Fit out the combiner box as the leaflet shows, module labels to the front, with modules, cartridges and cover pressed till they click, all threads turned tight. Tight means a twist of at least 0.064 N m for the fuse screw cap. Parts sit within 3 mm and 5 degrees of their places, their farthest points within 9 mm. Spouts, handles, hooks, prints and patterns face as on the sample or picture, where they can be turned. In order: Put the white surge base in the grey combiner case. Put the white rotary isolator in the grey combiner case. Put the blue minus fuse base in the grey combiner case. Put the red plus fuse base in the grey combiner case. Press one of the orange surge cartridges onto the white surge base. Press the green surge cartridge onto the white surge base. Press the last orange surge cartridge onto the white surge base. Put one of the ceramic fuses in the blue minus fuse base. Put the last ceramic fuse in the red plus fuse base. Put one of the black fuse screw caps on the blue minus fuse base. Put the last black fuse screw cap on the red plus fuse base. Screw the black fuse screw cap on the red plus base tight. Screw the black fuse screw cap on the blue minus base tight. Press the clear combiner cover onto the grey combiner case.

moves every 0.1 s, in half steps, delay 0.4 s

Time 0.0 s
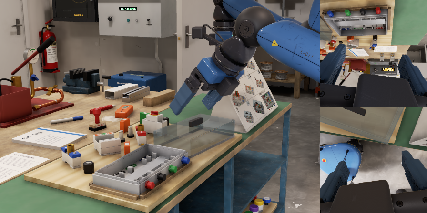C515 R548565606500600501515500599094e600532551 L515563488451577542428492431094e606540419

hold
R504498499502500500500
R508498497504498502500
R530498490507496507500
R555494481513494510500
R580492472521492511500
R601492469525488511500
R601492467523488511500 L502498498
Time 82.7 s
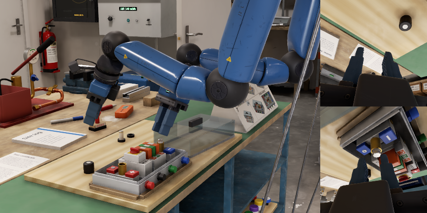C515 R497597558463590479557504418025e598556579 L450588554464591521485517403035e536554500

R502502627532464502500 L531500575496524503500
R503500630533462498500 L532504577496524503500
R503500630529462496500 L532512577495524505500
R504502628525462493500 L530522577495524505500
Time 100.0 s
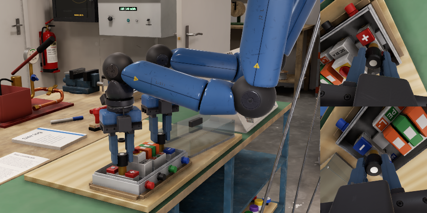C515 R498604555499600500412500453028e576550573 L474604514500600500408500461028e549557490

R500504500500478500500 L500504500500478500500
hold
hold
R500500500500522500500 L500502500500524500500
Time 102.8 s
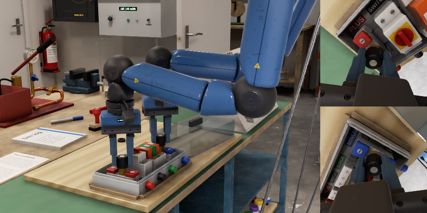C515 R498605556500600500600500509028e576550573 L474605514500600500600500500028e549557490

R500500500500564500510 L500502500500566500510
R500500500500534500508 L500500500500534500508
R500500500500506500500 L500500500500506500500
R500500500500476500500 L500500500500476500500
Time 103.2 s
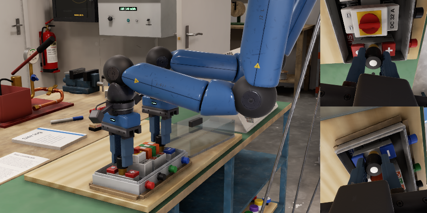C515 R498605556500600500577500436028e576550573 L474605514500600500571500430028e549557490

R500500500500448500500 L500500500500448500500
R500498500500418500500 L500498500500418500500
R500498500500396500500 L500498500500396500500
R500500500500386500500 L500500500500386500500
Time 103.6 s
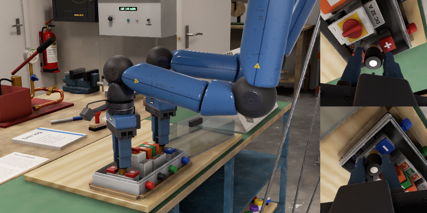C515 R498605556499600500546500411028e576550573 L474605514500600500538500408038e550557490

R500500500500384500500 L500500500500384500500
R500500500500384500500 L500500502500384500500
R500500500500384500500 L500500500500384500500
R500500500500384500500 L500498500500384500500
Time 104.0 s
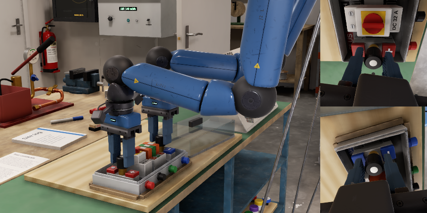C515 R498605556500600500587500451036e576550573 L474605514500600500583500444036e550557490

R500498500500384500500 L500498500500382500500
R500498500500384500500 L500500500500384500500
R500500500500384500500 L500500500500384500500
R500500500500384500500 L500500500500384498500
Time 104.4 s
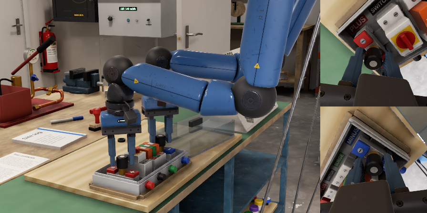C515 R498605556500600500596500527036e576550573 L474606515500600500598500518036e550557490

R500500498500382500500 L500500500500384500500
R500500498500384498500 L500500500500384500500
R500500500500384498500 L502500500500382500500
R500500500500384500500 L502498500500384500500
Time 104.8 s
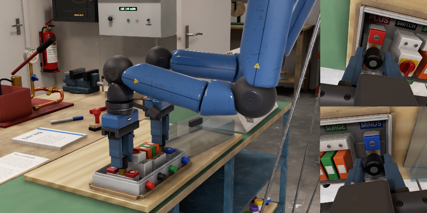C515 R498605556500600500540500592036e576550573 L474605515500600500548500588036e549557490

R500500500500388500500 L500500500500388500500
R502498500500408500500 L500500500500408500500
R502498500500434500489 L500500500500434500488
R500500500500466500500 L500500500500466500500
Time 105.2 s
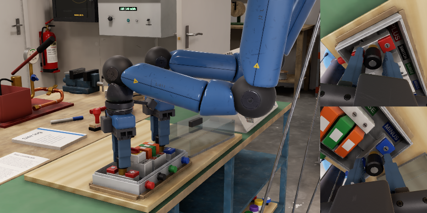C515 R498605555501600500454500589036e575549573 L474605515500600500462500593036e549557490

R500500500500494500500 L500500500500494500500
R500500500500524500500 L500500500500524500500
R500502500500552500500 L502500500500552500500
R500502500500582500500 L500500500500582500500
